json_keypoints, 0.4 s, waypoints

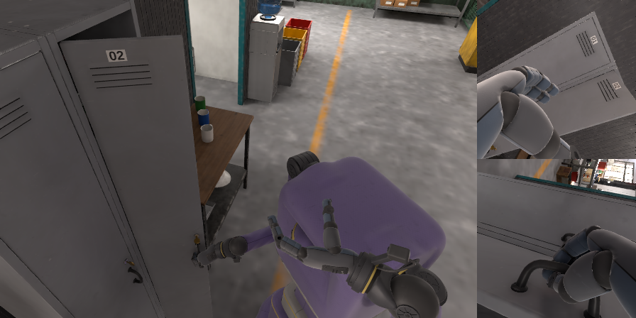R 481 -288 899, 31 -78 -55, 93 37 -1, 0, tips 17 40 103, 26 44 106, 7 44 106. L 372 111 1593, -15 -97 17, -95 19 26, 83, tips 17 11 104, 26 -92 107, 7 -92 107. Camera 618 353 2018, -33 -67 -67, -90 43 2
{"right": {"points": [444.1, -195.2, 965.0, 471.7, -292.0, 899.0, 490.2, -284.6, 898.9], "thumb": [17.0, 40.4, 102.8], "index": [26.3, 44.3, 105.5], "middle": [7.2, 44.3, 105.5]}, "left": {"points": [389.7, 228.4, 1572.5, 323.3, 121.1, 1605.8, 420.5, 101.8, 1579.5], "thumb": [16.7, 10.8, 104.2], "index": [26.3, -91.8, 106.6], "middle": [7.2, -91.8, 106.6]}}

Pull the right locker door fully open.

{"right": {"points": [498.7, -121.2, 965.0, 512.2, -220.9, 898.9, 531.6, -216.1, 898.6], "thumb": [18.5, 52.6, 97.0], "index": [26.3, 33.0, 99.1], "middle": [7.2, 39.0, 103.1]}, "left": {"points": [389.4, 229.0, 1572.5, 322.9, 121.7, 1605.7, 420.2, 102.4, 1579.6]}}
